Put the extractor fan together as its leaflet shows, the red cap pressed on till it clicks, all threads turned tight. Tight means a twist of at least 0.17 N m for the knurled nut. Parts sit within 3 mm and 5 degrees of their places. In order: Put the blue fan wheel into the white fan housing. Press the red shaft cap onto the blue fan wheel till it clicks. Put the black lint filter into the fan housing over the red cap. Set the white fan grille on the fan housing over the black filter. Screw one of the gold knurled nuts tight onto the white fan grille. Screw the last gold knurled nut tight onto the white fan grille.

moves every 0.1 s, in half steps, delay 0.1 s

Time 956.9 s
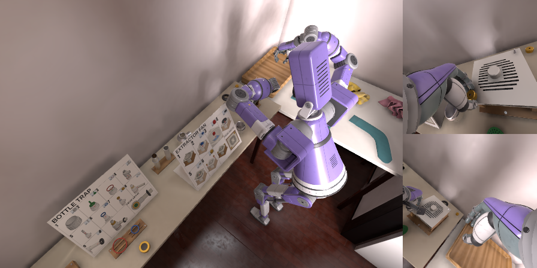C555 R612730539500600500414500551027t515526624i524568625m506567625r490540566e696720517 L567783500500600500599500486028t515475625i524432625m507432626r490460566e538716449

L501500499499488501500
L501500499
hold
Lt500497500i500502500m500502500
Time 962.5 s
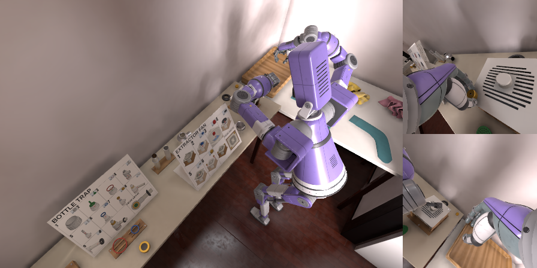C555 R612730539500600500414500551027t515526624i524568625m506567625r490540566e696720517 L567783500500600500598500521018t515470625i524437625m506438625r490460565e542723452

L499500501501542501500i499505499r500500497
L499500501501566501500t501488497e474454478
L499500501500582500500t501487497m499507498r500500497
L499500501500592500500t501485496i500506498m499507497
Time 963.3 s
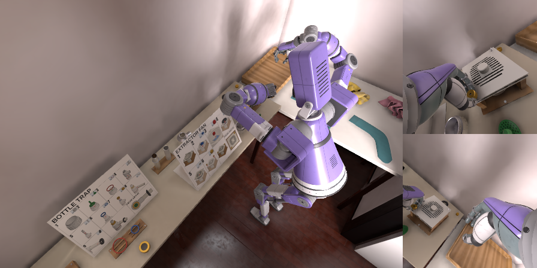C555 R612730539500600500414500551027t515526624i524568625m506567625r490540566e696720517 L567783500499600500574500432017t515470624i524437625m506439625r490459558e528714439

L501500501500606497500
L501500501501606499500
L503500500500600500500
L503500500500592500500e486484471
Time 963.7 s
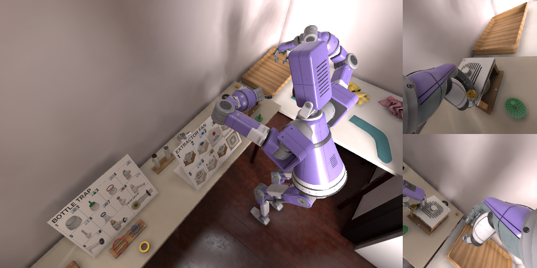C555 R612730539500600500414500551027t515526624i524568625m506567625r490540566e696720517 L567783500500600500509500400017t515470624i524437625m506438625r490458556e517713425

L501500501500578497500
L501498501501562499500
L501498501501548499500
L501500501501530499500
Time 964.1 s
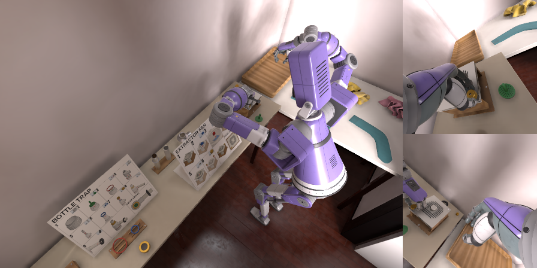C555 R612730539500600500414500551027t515526624i524568625m506567625r490540566e696720517 L567783500500600500454500411017t515470624i524437625m506438625r490458556e515711421

hold
L503498500
hold
Lt501488497i499505499m500505498r500499500
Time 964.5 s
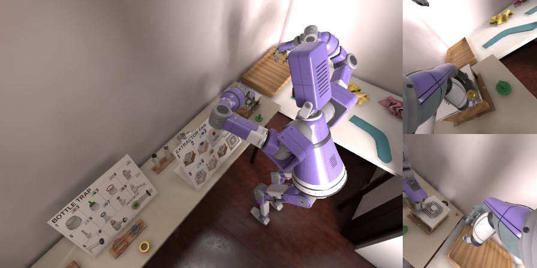C555 R612730539500600500414500551027t515526624i524568625m506567625r490540566e696720517 L567783500500600500442501418017t515470624i524437625m506438625r490458556e514714421

Lt500495499i500502499m500502499
L503500500499496501500t500501500i500499500m500499500r500501500
L503500500499480501500t500501500i500498500m500499500r500501500e506476503
L501500499500462500500t500501500i500498500m500498500
L501500499500444500500t500501500i500497500m500498500e501498501
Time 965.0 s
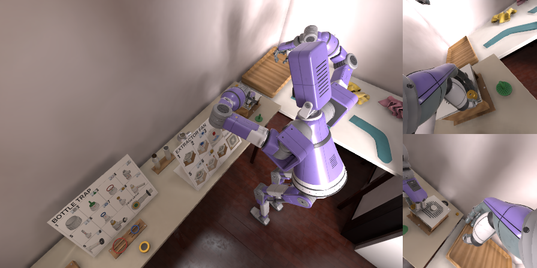C555 R612730539500600500414500551027t515526624i524568625m506567625r490540566e696720517 L567783500500600500447500415021t515473625i524437625m506437625r490458556e515712421

L500502500499430501500t501503500i500497500m500497500
L499500501500414500500i500499500
L499498501501404501500t500501500m500498500
L499500501501398501500i500499501m500498500r500501504e531508554
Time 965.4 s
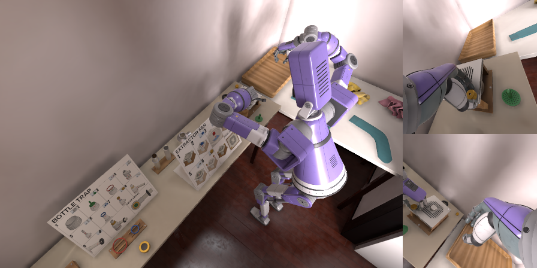C555 R612730539500600500414500551027t515526624i524568625m506567625r490540566e696720517 L567783500500600499491499400026t515475625i524433625m506434626r490458556e516713423

L499500501501400501500m500498500r500501505
L500500500500400500500r500501505
L500500500499400501500r500501506e559510572
L500500500499400501500r500501505e566500570
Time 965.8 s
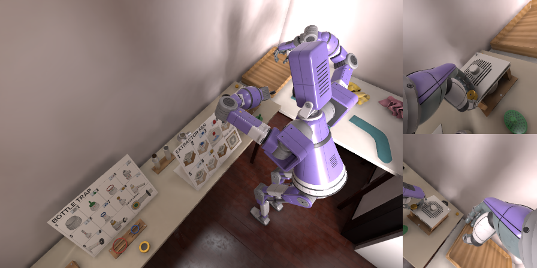C555 R612730539500600500414500551027t515526624i524568625m506567625r490540566e696720517 L567783500501600501559500419028t515475625i524432626m506432626r490459560e523715435

L501500499499402501500i500499500e569500564
L500500497499408501500r500500502
L500500497497420500500e545532540
L500502497497438500500
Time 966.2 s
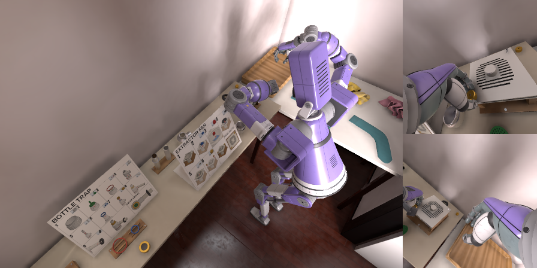C555 R612730539500600500414500551027t515526624i524568625m506567625r490540566e696720517 L567783500500600501597500474028t515475625i524432626m506432626r490460565e535717447

L501502499497452500500
L500500500499472501500
hold
hold
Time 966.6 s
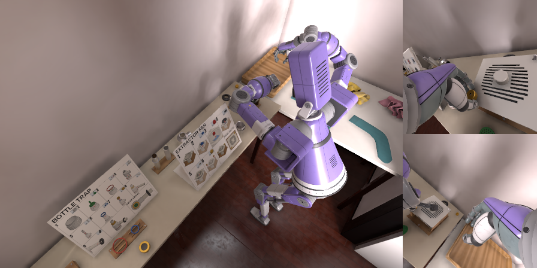C555 R612730539500600500414500551027t515526624i524568625m506567625r490540566e696720517 L567783500500600500599500510028t515475625i524431626m506432626r490460566e541722451

L500500500500500500500t500497500i500503500m500502500
Lt500494500i500507500m500506500
Lt500494500
Lt500499500i499507500m500506500
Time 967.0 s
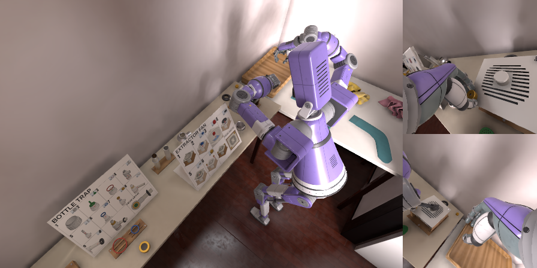C555 R612730539500600500414500551027t515526624i524568625m506567625r490540566e696720517 L567783500500600500599500511021t515472625i524436626m506435626r490460566e541722451

Li499507499m500506499
Lt500495499i499503499m500502499
Lt501488497i499504498m500502498r500499498
Lt502482495i499505498m500504498r500500497
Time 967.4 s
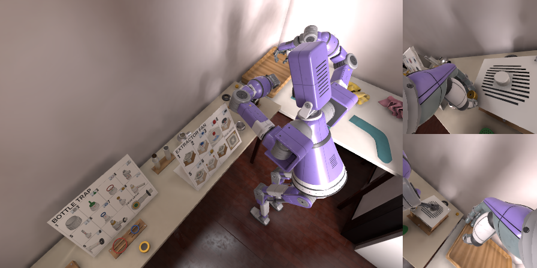C555 R612730539500600500414500551027t515526624i524568625m506567625r490540566e696720517 L567783500500600500599500511019t515473625i524439626m506439626r490460566e541722451

Lt502482495i499507498m500506498r500500497
L499500499500510500500i499508497m500507497r500500497
L499500499500522500500r500500497
L500500500500526500500t501484495r500500497
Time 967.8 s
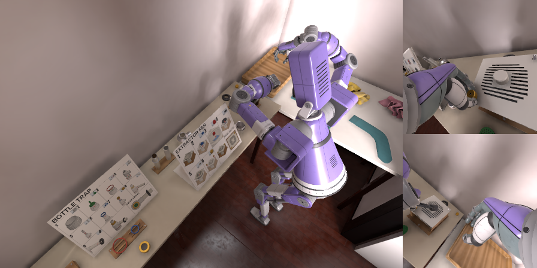C555 R612730539500600500414500551027t515526624i524568625m506567625r490540566e696720517 L567783500500600500600500506017t515470625i524439626m506438625r490460562e541721451

L499500501500526500500r500500497e491478492
L500500500500518500500
Lm500506498r500499497
hold
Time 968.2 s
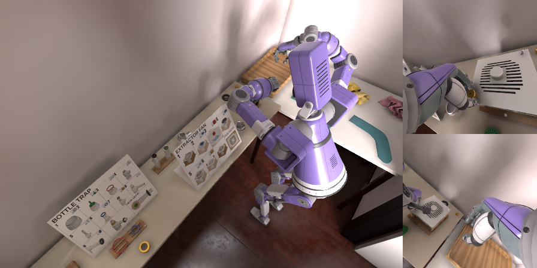C555 R612730539500600500414500551027t515526624i524568625m506567625r490540566e696720517 L567783500500600500600500491017t516470624i524438625m506438625r490460559e538718449

hold
Lt500487496i498507498m500505498r500499499e500494500
L499500501500496500500t500495499i499503499m500502499
L499500501500482500500t500501500i500499500m500499500r500500501e507514507
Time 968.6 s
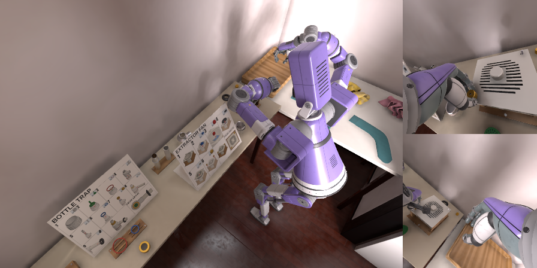C555 R612730539500600500414500551027t515526624i524568625m506567625r490540566e696720517 L567783500500600500600500491017t515470624i524438625m506438625r490458556e538718449

L500500500500464500500r500501501e510540510
L500500500500452500500t501501500i500498500m500498500
L500502500500446500500t501501500i500497500m500498500e526518516
L500500500500450500500t501504500i500495500m500495500e526498516
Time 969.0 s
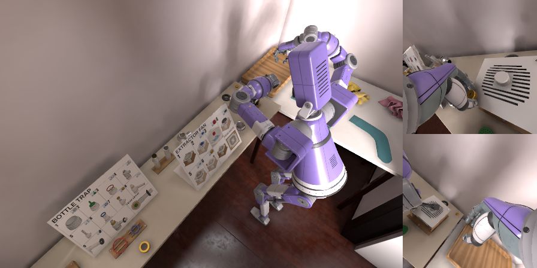C555 R612730539500600500414500551027t515526624i524568625m506567625r490540566e696720517 L567783500500600500598500518022t515473625i524436625m506436625r490459557e541723451

L499500499500462500500r500501504e519494512
L499500499500478500500t500501500r500501506
Lr500501506
Lt499499500r500500504
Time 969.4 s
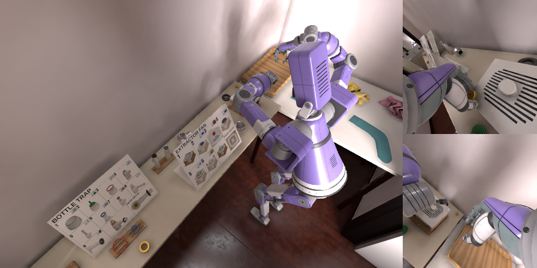C555 R612730539500600500414500551027t515526624i524568625m506567625r490540566e696720517 L567783500500600500591500541029t516476625i524432625m506432625r490460562e545723454

Lr500500503
Lt499496500i499503500m500503500
Lt500494500i499505500m500505500
Lt500494500i500505500m500505500
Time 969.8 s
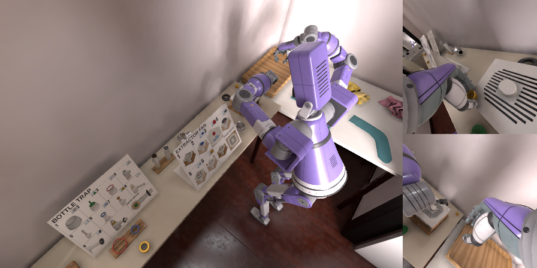C555 R612730539500600500414500551027t515526624i524568625m506567625r490540566e696720517 L567783500500600500591500541025t515473625i524433626m506433626r490460566e545723454

Lt500499500i500506500m500506500
L500500500t500500499i500505500m500506500
Lt500497499i500502500m500501500
Lt501484496i499505498m500504497r500500499
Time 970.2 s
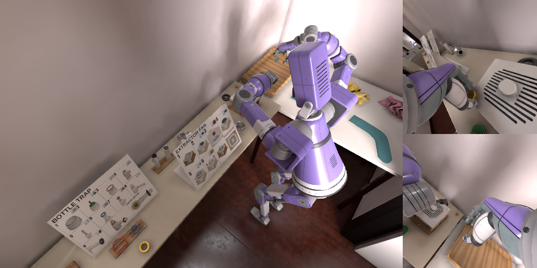C555 R612730539500600500414500551027t515526624i524568625m506567625r490540566e696720517 L567783500500600500591500541020t515473625i524439626m506439626r490460566e545723454

Lt503473492i498509496m499509495r500500497
L500500500499504501500t504467487i498514494m499514493
L499500499499522501500r500500497
L497500500500546500500i497515495r500500497
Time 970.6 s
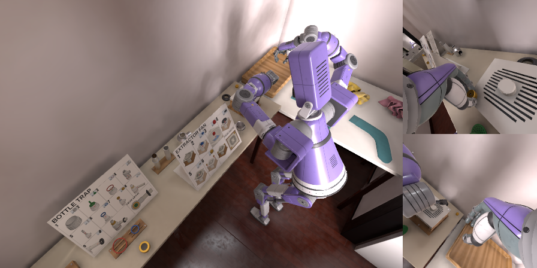C555 R612730539500600500414500551027t515526624i524568625m506567625r490540566e696720517 L567783500500600500592500538016t515469625i524439625m506439625r490460563e545723454

L497500500500568500500t503470488e464494477
L497500500500580500500r500500497
L497500500500582500500
L497500500500578500500i498515494r500499497
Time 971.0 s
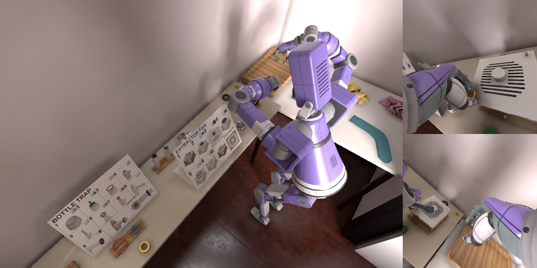C555 R612730539500600500414500551027t515526624i524568625m506567625r490540566e696720517 L567783500500600500600500491016t516469625i523439626m506439625r490460559e539721450

L499500501500572500500
L499500501500568500500e459482462
L499500501500568500500t502469487r500499499
L499500501500568500500
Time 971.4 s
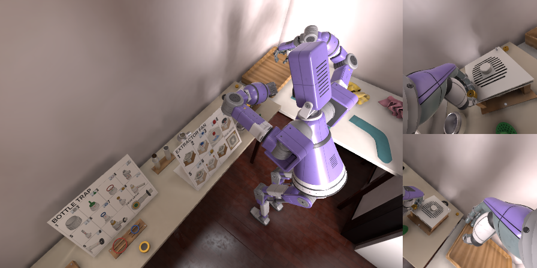C555 R612730539500600500414500551027t515526624i524568625m506567625r490540566e696720517 L567783500500600500583500444016t516469625i524439625m506439625r490459557e530718443

L499500501500566500500e459490453
L499500501501566499500r500499499
L500500503501568499500
L500500503500568500500t500470487e467492453
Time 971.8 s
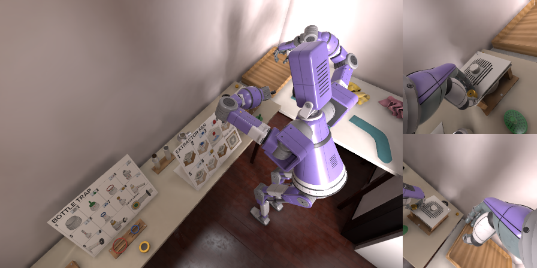C555 R612730539500600500414500551027t515526624i524568625m506567625r490540566e696720517 L567783500500600500548500412016t517469625i524438625m506439625r490458556e522716434

L500500503500560500500
L502500504501548499500t497470488m500512495
L503500503501530499500
hold
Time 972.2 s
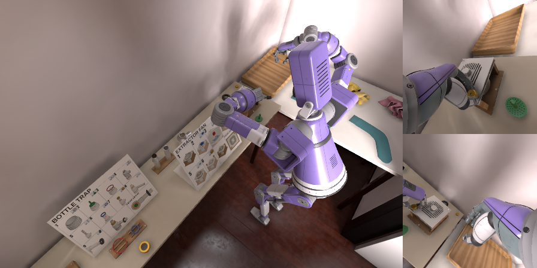C555 R612730539500600500414500551027t515526624i524568625m506567625r490540566e696720517 L567783500499600500511500401015t520469625i524438625m505441625r490457556e517715425

L503500503t494470488i497516494m501510495
hold
L503500503499504499500t493469487
L503500503499518499500
